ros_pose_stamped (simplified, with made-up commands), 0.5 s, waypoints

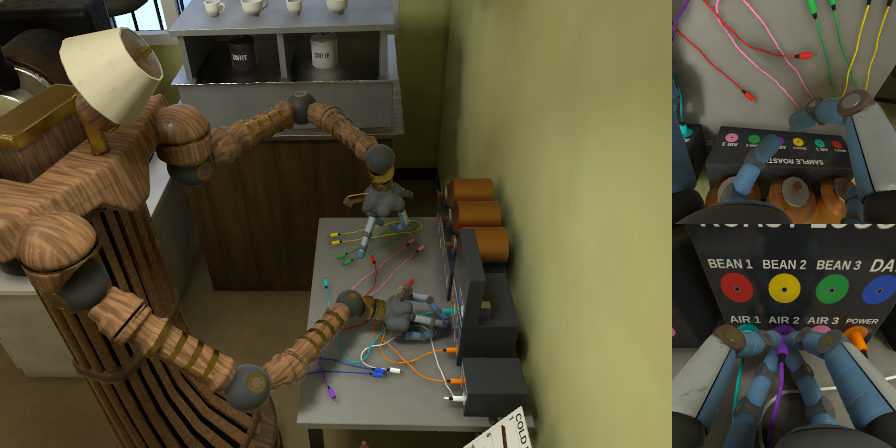R 824 250 45, 91 27 -31, -1 -74 -67, 9, tips 0 -18 178, 15 0 179, 0 10 179, -12 1 180. L 607 450 206, 5 15 -99, -95 30 0, 23, tips 0 21 163, 147 0 157, 0 -21 163, -146 0 157. Base. Camera 921 -841 1328, -27 72 -64, 95 32 -5
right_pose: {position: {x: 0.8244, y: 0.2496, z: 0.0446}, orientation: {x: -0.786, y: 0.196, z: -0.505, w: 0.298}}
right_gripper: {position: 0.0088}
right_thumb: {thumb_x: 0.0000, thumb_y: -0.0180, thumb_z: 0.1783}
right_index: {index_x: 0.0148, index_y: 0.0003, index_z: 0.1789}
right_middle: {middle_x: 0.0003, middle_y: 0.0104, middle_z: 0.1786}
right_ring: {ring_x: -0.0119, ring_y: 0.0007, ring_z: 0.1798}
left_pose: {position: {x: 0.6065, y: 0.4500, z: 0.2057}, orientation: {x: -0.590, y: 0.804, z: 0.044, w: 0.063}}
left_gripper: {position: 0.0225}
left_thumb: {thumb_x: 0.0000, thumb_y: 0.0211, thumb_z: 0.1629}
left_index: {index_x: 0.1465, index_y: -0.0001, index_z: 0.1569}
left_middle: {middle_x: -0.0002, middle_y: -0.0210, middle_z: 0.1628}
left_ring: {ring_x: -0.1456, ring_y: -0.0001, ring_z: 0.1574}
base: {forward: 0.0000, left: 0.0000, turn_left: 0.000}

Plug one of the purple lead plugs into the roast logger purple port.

right_pose: {position: {x: 0.8320, y: 0.2521, z: 0.0386}, orientation: {x: -0.786, y: 0.197, z: -0.505, w: 0.298}}
right_gripper: {position: 0.0000}
right_thumb: {thumb_x: 0.0000, thumb_y: -0.0099, thumb_z: 0.1741}
right_index: {index_x: 0.0004, index_y: 0.0002, index_z: 0.1711}
right_middle: {middle_x: -0.0005, middle_y: -0.0022, middle_z: 0.1711}
right_ring: {ring_x: 0.0033, ring_y: 0.0004, ring_z: 0.1715}
left_pose: {position: {x: 0.6071, y: 0.4501, z: 0.2057}, orientation: {x: -0.590, y: 0.804, z: 0.044, w: 0.062}}
left_thumb: {thumb_x: 0.0000, thumb_y: 0.0205, thumb_z: 0.1627}
left_index: {index_x: 0.1464, index_y: -0.0001, index_z: 0.1570}
left_middle: {middle_x: -0.0002, middle_y: -0.0206, middle_z: 0.1624}
left_ring: {ring_x: -0.1451, ring_y: -0.0001, ring_z: 0.1578}
base: {forward: 0.0006, left: 0.0002, turn_left: 0.001}
